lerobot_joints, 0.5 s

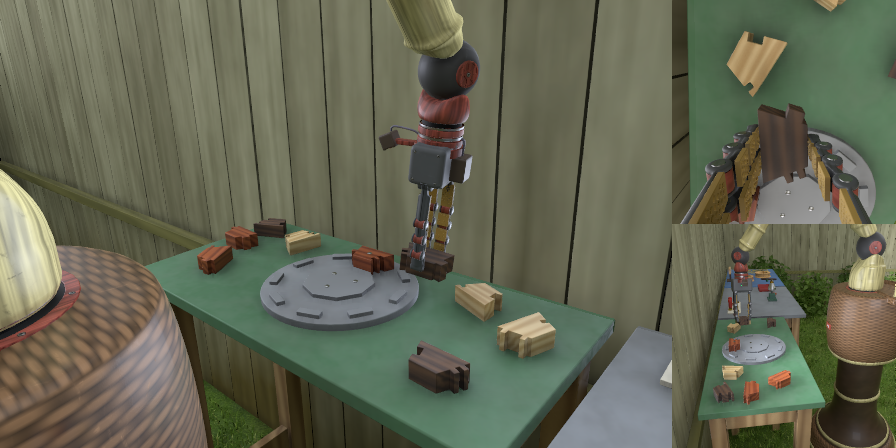R joints 7 29 30 86 14 35 58, 623 -39 100, 1 14 -99, -97 -22 -4, 46. Torso joints 310. Base. Camera -9 -478 416, 67 67 -33, 70 -72 -5
{"j1.pos": 7.5, "j2.pos": 28.8, "j3.pos": 30.4, "j4.pos": 86.3, "j5.pos": 13.8, "j6.pos": 35.2, "j7.pos": 58.1, "grip.pos": 35, "t1.pos": 310.2, "forward.pos": 0.0, "left.pos": 0.0, "turn_left.pos": 0.0}

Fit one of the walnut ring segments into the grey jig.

{"j1.pos": -2.9, "j2.pos": 30.1, "j3.pos": 27.8, "j4.pos": 86.7, "j5.pos": 3.6, "j6.pos": 32.9, "j7.pos": 121.8, "grip.pos": 29, "t1.pos": 310.2, "forward.pos": 0.0, "left.pos": 0.0, "turn_left.pos": 0.0}
